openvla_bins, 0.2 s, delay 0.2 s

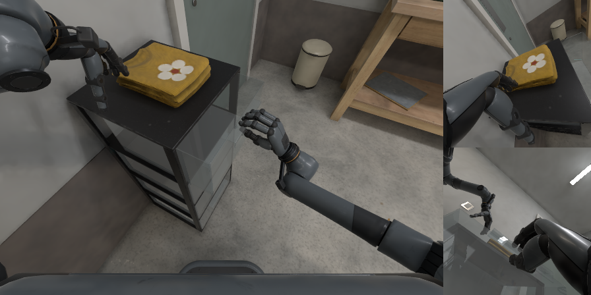R 65 -60 574, -88 -38 29, -3 -57 -82, 15, tips 17 32 123, 25 63 124, 6 63 124, -14 63 121. L -238 -131 437, 1 58 81, 0 81 -58, 96, tips 17 13 122, 29 -106 123, 6 -107 125, -18 -107 121. Base. Head 0 55. Camera 1285, 0 -57 -82

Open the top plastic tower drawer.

132 129 127 128 128 128 0 128 128 128 128 128 128 128 128 128 128 128 128 128 128 128 128 128 128 255 128 128 128 128 128 128 128 128 128 128 128 128 128 128 128 128 128
